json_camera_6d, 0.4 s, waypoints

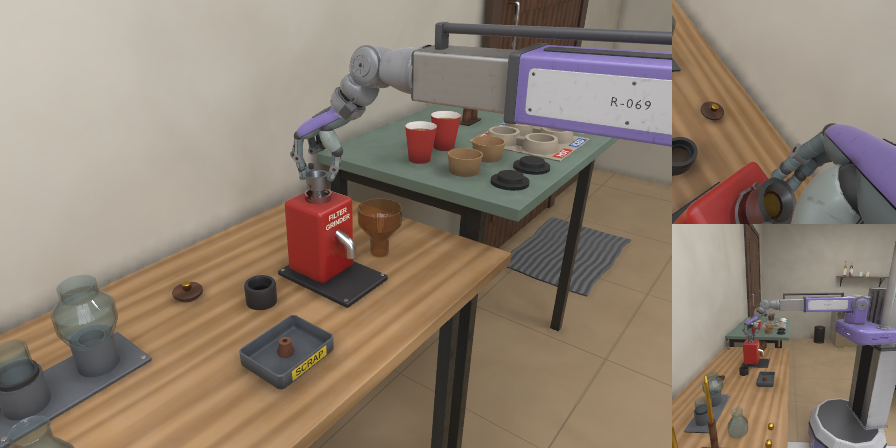R -38 -98 1059, 3 89 46, -92 -15 35, 37, tips 15 19 122, 24 71 123, 6 71 123, -8 28 64, -17 31 56. Base. Camera 620, -3 -89 -46
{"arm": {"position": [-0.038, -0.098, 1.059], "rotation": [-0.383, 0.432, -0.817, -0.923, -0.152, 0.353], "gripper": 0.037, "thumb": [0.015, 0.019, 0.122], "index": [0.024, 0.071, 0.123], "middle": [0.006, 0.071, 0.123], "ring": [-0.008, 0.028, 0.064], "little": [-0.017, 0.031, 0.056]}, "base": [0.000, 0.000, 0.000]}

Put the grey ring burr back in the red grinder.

{"arm": {"position": [-0.036, -0.098, 1.059], "rotation": [-0.385, 0.432, -0.816, -0.922, -0.154, 0.355], "gripper": 0.023, "thumb": [0.017, 0.038, 0.117], "index": [0.023, 0.061, 0.122], "middle": [0.006, 0.063, 0.120], "ring": [-0.008, 0.028, 0.062], "little": [-0.017, 0.031, 0.058]}, "base": [0.000, 0.000, 0.000]}
